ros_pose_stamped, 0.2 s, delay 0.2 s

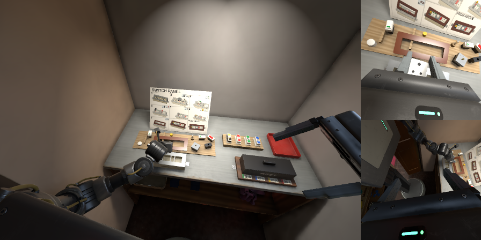R 332 -157 531, -18 76 -62, 95 29 8, 110. L 575 244 119, 70 13 -70, 18 -98 0, 44. Base. Camera 128 22 792, 68 20 -70, 28 -96 0
right_pose: {position: {x: 0.3324, y: -0.1568, z: 0.5309}, orientation: {x: -0.522, y: -0.733, z: -0.286, w: 0.329}}
right_gripper: {position: 0.1100}
left_pose: {position: {x: 0.5753, y: 0.2437, z: 0.1195}, orientation: {x: -0.918, y: -0.084, z: -0.385, w: 0.035}}
left_gripper: {position: 0.0440}
base: {forward: 0.0000, left: 0.0000, turn_left: 0.000}

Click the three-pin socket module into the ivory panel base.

right_pose: {position: {x: 0.3330, y: -0.1567, z: 0.5306}, orientation: {x: -0.522, y: -0.733, z: -0.286, w: 0.329}}
left_pose: {position: {x: 0.5434, y: 0.1627, z: 0.1050}, orientation: {x: -0.922, y: -0.066, z: -0.381, w: 0.027}}
left_gripper: {position: 0.0342}
